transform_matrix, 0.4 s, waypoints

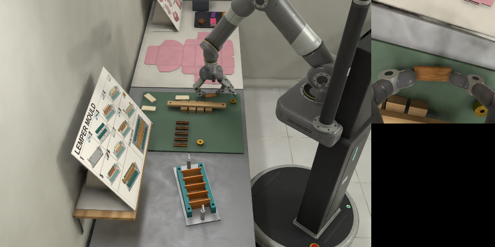R 547 115 25, -1 -2 -100, -59 -81 2, 48, tips 0 -37 161, 30 113 166, 0 34 164, -30 116 164. Base. Camera -472 1307 1269, 52 -52 -68, -72 -70 -2
matrix: 0.806 -0.592 -0.010 0.547 -0.592 -0.806 -0.016 0.115 0.001 0.019 -1.000 0.025; gripper: 0.048; thumb: 0.000 -0.037 0.161; index: 0.030 0.113 0.166; middle: 0.000 0.034 0.164; ring: -0.030 0.116 0.164
base: 0.000 0.000 0.000

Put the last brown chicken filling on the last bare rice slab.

matrix: 0.811 -0.584 -0.010 0.541 -0.585 -0.811 -0.016 0.124 0.002 0.019 -1.000 0.058; gripper: 0.033; thumb: 0.000 -0.034 0.159; index: 0.030 0.107 0.170; middle: 0.000 0.029 0.161; ring: -0.030 0.109 0.169
